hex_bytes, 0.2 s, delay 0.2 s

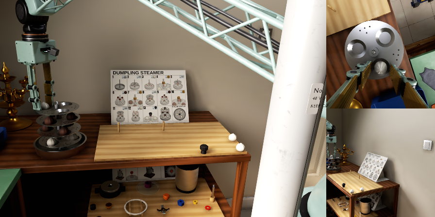R -469 334 1021, 0 100 0, -33 0 -94, 55. Camera 546, 1 32 95, 100 -3 0

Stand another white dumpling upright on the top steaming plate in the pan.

80F7F76F37FF7FE839A83
